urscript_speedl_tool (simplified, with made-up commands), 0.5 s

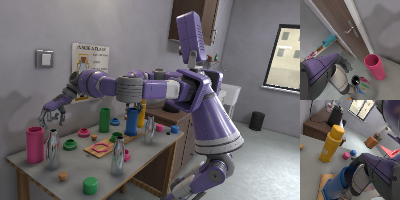R -61 403 1221, 1 100 -1, 88 0 47, 65, tips 14 2 125, 24 82 125, 6 82 125, -10 43 56. L -380 360 789, 0 100 -1, 72 0 70, 48, tips 15 -15 125, 24 -78 126, 7 -78 125, -10 -41 66. Base. Camera 571, 3 24 97, 99 -13 0

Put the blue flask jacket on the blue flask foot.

right: speedl(in_tool([-0.001, -0.001, -0.002, 0.00, 0.00, 0.08]), a=5)
right: rq_move(58)
right: set_thumb([-0.006, -0.052, 0.000])
right: set_index([0.003, 0.033, 0.002])
right: set_middle([0.000, 0.033, 0.004])
right: set_ring([0.000, 0.000, 0.000])
left: speedl(in_tool([0.000, 0.000, 0.000, 0.00, 0.00, 0.00]), a=5)
left: rq_move(127)
left: set_thumb([0.000, 0.000, 0.000])
left: set_index([0.000, 0.000, 0.000])
left: set_middle([0.000, 0.000, 0.000])
left: set_ring([0.000, 0.000, 0.000])
set_base([0.000, 0.000, 0.000])
